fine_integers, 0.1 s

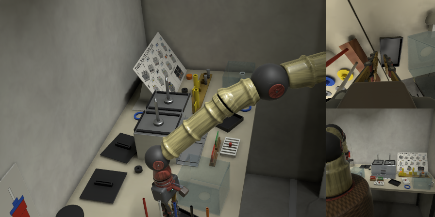R 334 708 61, -13 -5 -99, 34 -94 0, 18. Base. Camera -421 1152 1164, 70 -42 -58, -57 -82 -10
33354,70831,6092,30658,5307,-2164,1834,0,0,0

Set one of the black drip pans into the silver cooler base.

33035,70681,4278,30644,5374,-2155,1831,-16,-12,1
